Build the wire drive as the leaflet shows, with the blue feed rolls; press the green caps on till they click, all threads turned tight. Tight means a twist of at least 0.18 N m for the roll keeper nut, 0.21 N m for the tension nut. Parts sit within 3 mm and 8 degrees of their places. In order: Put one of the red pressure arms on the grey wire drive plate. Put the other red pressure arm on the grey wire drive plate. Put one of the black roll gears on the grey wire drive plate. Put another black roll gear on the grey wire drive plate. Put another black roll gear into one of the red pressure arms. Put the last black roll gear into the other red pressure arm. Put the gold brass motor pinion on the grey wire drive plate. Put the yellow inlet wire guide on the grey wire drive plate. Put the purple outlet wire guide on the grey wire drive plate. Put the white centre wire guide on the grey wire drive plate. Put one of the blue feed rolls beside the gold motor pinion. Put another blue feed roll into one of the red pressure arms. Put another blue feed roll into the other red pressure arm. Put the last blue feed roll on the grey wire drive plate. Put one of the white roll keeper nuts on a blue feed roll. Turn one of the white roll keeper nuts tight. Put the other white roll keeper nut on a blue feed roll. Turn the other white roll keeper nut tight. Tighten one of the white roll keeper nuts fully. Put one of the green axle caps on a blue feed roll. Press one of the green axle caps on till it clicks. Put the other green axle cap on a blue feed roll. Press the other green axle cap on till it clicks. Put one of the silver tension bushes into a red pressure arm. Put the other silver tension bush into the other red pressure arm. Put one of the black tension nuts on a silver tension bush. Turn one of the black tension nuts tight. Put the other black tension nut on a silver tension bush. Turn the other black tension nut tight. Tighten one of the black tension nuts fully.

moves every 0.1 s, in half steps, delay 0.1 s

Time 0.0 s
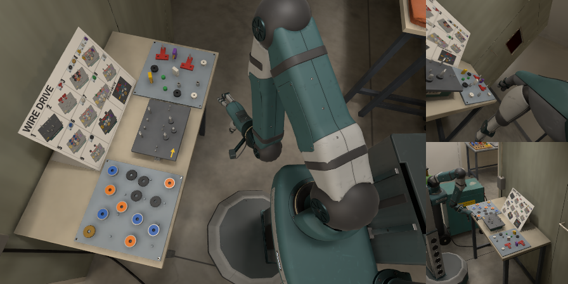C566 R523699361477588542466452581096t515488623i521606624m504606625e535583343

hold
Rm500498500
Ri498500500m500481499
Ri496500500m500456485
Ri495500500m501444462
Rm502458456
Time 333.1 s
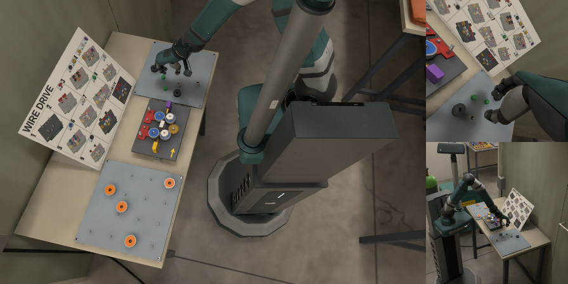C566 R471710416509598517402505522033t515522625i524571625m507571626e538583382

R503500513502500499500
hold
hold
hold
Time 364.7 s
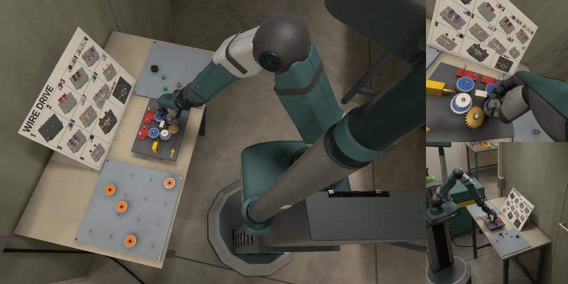C566 R471716367496599487425505566015t510531623i524558624m507565625e536587334

R509502508487526513500t512530487m500481492
R509504508492520509500
R507504505495510504500
R505504503i497488495m499483493
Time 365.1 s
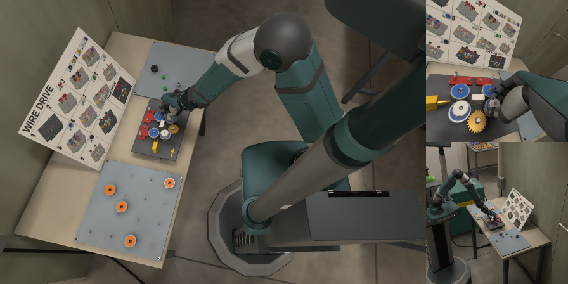C566 R471716367485597481437505577016t511531623i524559624m507564624e536587335

hold
hold
Rt512530487m498482492
hold
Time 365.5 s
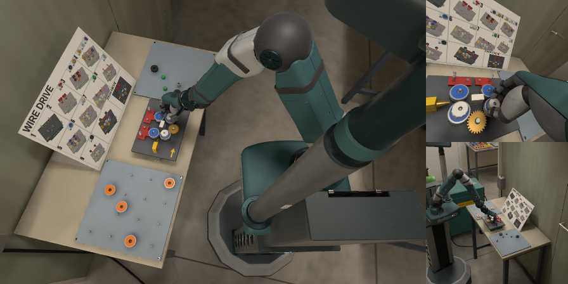C566 R472716368484597481438505578016t512531623i524560625m507564624e536587335

hold
hold
hold
Rt506516495i499493498m500491497
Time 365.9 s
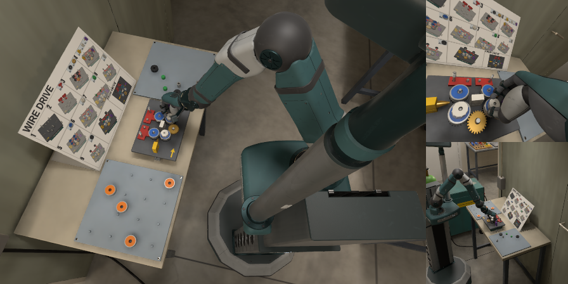C566 R471716367484597481438505578016t512530623i523560625m505564624e536587335

Rt499500500i500499500m501500500
Rt500498500i500502500m500502500
Rt500496500i500504500m500505500
Rt501493500i500508500m500508501
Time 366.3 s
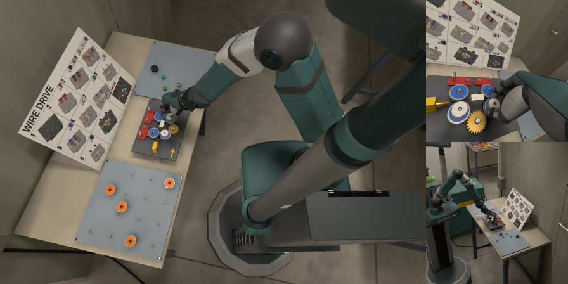C566 R472716368484597481438505578019t512528624i524561625m506564624e536587335

R503502500t502493500i500509500m500510502
Rt502496501i500508500m500511503
Ri500503500m501509502
Rt501501500m501503501
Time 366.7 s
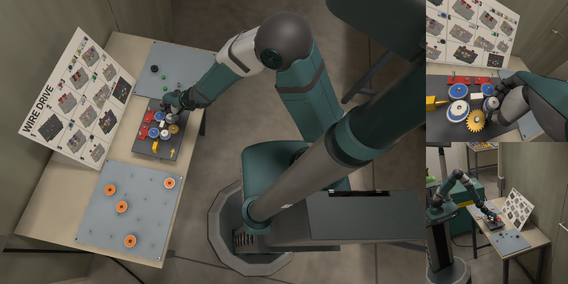C566 R472716368484597480438506578035t514522624i524571625m506573625e536587336

Rt501501500i500499500
Rm500499500
hold
Rm500499500
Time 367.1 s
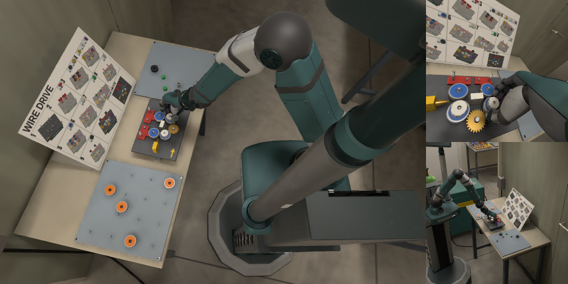C566 R472716368484597480438506578035t515522624i524571625m507575626e536587335

R500494500
R500482500m500499500
R502480499m500497500
hold
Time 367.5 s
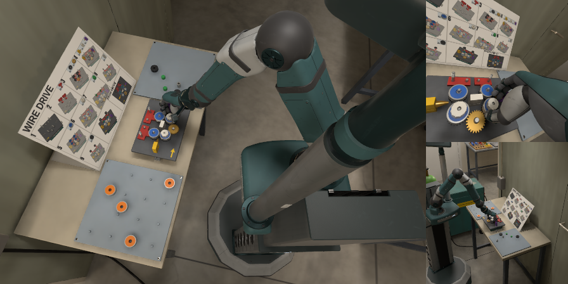C566 R472715368484597480438506578035t515523624i524571625m507574626e537586335

hold
hold
Rt501499500i500501501m500499499
Rt500492501i498510502m499491494
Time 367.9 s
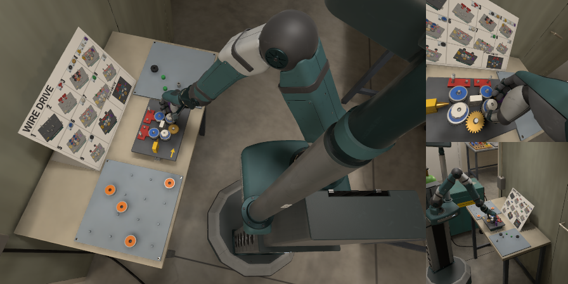C566 R472713368484597480438506578033t515523624i524571625m507571626e538585334

Rt500480502i496522502m498480479
Rt500471500i494527499m499475461
Rt500473497i494524496m501482461
Ri495514496m501493475
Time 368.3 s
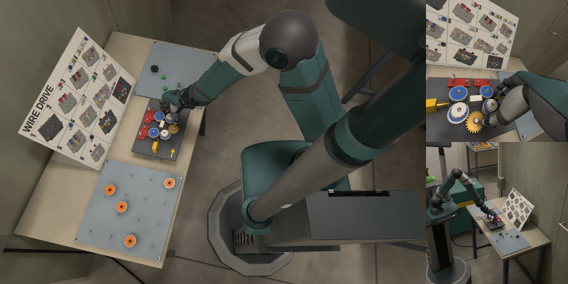C566 R472713368484597480438506578052t515504626i520592627m505550604e538585334

Rm501500487
Rm500500493
Rm500500496
R497494512500502500500
